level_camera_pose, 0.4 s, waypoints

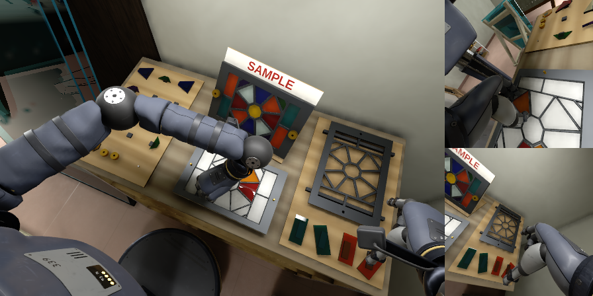R 278 459 47, 0 100 0, 54 0 84, 72, tips 15 -12 123, 15 106 124, 6 44 74, -10 40 66, -21 39 60. L -44 670 190, -1 100 2, 94 0 35, 25, tips 15 -19 124, 15 -74 125, 7 -43 74, -10 -41 64, -21 -39 59. Base. Camera 708, -2 91 42, 100 3 0
R569615262500600500554500584072t500500500i500500500m500500500r500500500l500500500 L489667298499600502594500535025t500500500i500500500m500500500r500500500l500500500 B500500500

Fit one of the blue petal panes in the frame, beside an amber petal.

R570615262500600500554500584071 L487664300499600502589500546025m500500499r500500501 B500500501
